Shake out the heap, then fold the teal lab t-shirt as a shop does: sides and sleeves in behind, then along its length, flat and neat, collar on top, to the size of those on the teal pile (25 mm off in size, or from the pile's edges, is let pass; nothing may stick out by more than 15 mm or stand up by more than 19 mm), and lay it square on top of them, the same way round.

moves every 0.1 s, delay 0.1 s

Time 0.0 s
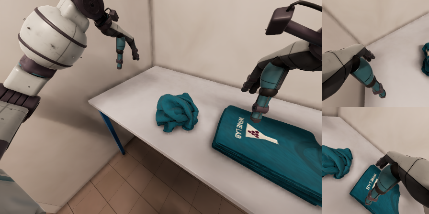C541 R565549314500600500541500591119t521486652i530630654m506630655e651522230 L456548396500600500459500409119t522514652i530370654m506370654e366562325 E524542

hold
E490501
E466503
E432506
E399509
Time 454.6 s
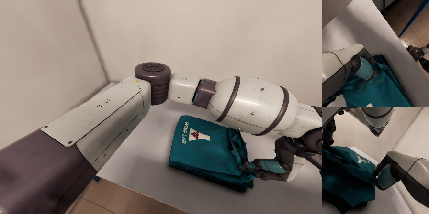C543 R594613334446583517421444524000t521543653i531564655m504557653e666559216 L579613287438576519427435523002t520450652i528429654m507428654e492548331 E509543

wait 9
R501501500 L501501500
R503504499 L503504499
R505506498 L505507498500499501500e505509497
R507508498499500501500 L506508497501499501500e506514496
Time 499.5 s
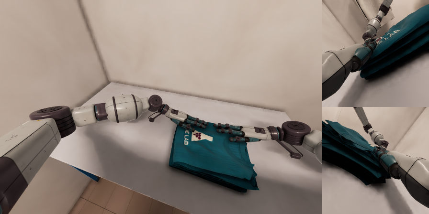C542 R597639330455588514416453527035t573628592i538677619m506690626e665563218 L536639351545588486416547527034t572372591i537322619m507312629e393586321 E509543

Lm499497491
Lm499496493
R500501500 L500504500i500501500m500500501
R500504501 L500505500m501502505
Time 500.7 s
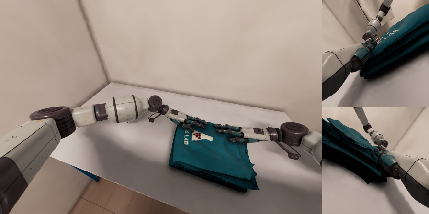C542 R597641331454588514417452527036t572629591i538678618m506690625e665564219 L536640352545588486416547526035t574372591i538323619m506310625e393586321 E509543

Ri500499502m500498502 Lt499500501i500501502
R501506500t501499501
Ri500498502 Lt498500502
Rt501499502i500499500m500498502 Li500501501
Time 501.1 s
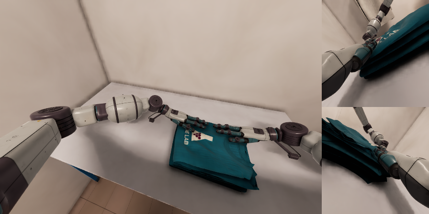C542 R597641331454588514417452527035t572629591i538678619m506690625e665565219 L537640352545588486416547526035t573372591i538323619m506310625e393586321 E509543

Ri500499501 Lm501501501
Rt501499502i500498502m500498503 Lt500501502i500501501
Lt499501501m501502501
Rt502498501
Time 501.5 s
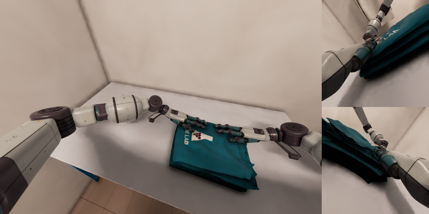C542 R597641331454588514417452527036t573628591i537678619m506690625e665564219 L536640352545588486416547526035t573372592i538323620m506310625e393586321 E509543

Rt500499501 Lt496499501m500501501
R500506501 Lt491497502
Lt492498502m500501502
Lt496499501
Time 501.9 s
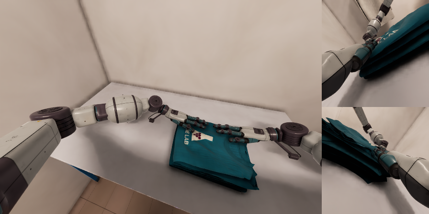C542 R597641331454588514417452527035t573628591i538677619m507690626e665565219 L537640352545588486416547526035t572372592i537323620m507310625e393586321 E509543

Rm500497502 Lt499501501
Rt500499502 Lt501501501
Rm499498502 Lt501501501
Rt500499502
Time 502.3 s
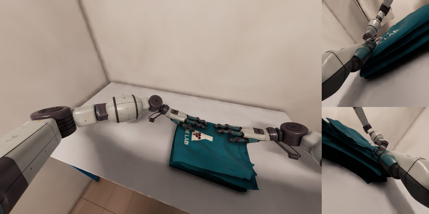C542 R597641331454588514417452527035t573628592i538677619m507689625e665565219 L537640352545588486416547526034t570371592i538323620m507311626e393586321 E509543

Lt502501501m499501501
hold
Rm500498503
Lt502501501
Lm499500501
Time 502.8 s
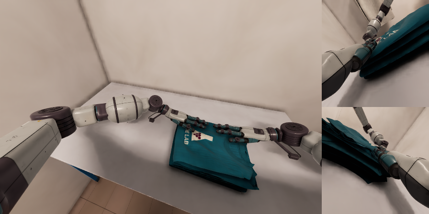C542 R597641331454587514417452527035t573628592i538677619m506690626e665565219 L537640352545588486416547526035t572372592i538323620m506311626e393586321 E509543

Lt502502501
R500503501 L500505500t502502501
R500499500 L500500500t500501501m500500499
R500492499t500500501 L499493499t501501501i500501500m500499498
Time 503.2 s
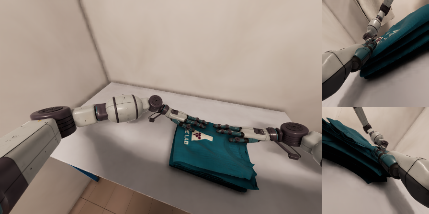C542 R597641331454587514417451527035t573628592i538677619m506690626e665564219 L537640352545588486416547526036t572372592i538323620m506310626e393586321 E509543

R499485498501499499500 L499486497501500499500
R498482494m500499501 L498482492i500499499m500498497
R497482488501500499500t501500499i500501499m500501498 L496483486t499499499e489489498
R496486482t499501499 L495487481e487489497
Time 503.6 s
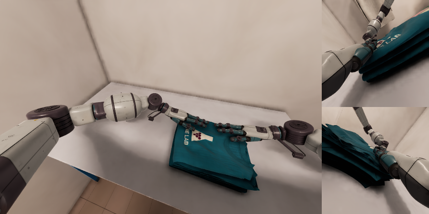C543 R596636329454588514416452526034t573627593i537676621m506688628e666562216 L536635350545588486416547526035t573373593i538324620m506313629e391584320 E509543

R494490477m500502498 L494490477m500497496e485492495
R494494475 L494493473e485495493
R494493475 L494493474e485494493
R494493475 L494493474e486493494
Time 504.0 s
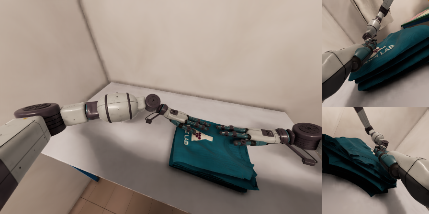C543 R594631320455588515416453526035t573628592i538677620m506690626e667555208 L534630341545588486416547527034t573372592i538322619m506313630e385580318 E509543

R494494475t500500499 L494494474e486494494
R494496475t500500499 L494495474e487494494
R493499475499501500500t499500500 L494498474e488496493
R493502474499502500500t500500501 L493501474e487498492
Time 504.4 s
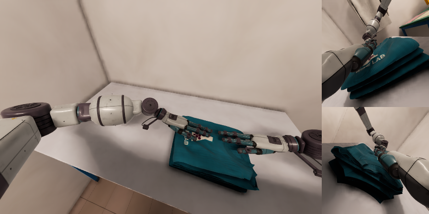C543 R592629310455588515416453526035t572628591i538677620m506690626e668549201 L531628330545588487416547527034t573372592i538322619m506313630e379577316 E509543

R493502474500503500500 L493502473e488499492
R493502474 L493503473e489497493
R493502474500502500500 L494503473e490497494
R493503474500503500500t500500499 L494503473e490497494
